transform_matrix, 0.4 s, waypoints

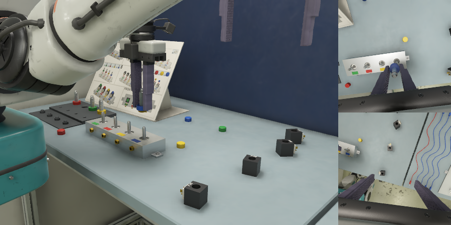R 360 -420 308, 0 0 -100, 0 -100 0, 128. L 435 -75 118, 0 1 -100, -15 -99 -1, 31. Base. Camera -188 -635 339, 77 58 -28, 60 -80 1
right matrix: 1.000 -0.002 -0.001 0.360 -0.002 -1.000 0.001 -0.420 -0.001 -0.001 -1.000 0.308; gripper: 0.128
left matrix: 0.989 -0.147 -0.005 0.435 -0.147 -0.989 0.011 -0.075 -0.006 -0.010 -1.000 0.118; gripper: 0.031
base: 0.000 0.000 0.000

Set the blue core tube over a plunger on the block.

right matrix: 1.000 -0.001 -0.001 0.360 -0.001 -1.000 0.001 -0.420 -0.001 -0.001 -1.000 0.309
left matrix: 0.989 -0.146 -0.002 0.432 -0.146 -0.989 0.003 -0.083 -0.002 -0.003 -1.000 0.090; gripper: 0.021
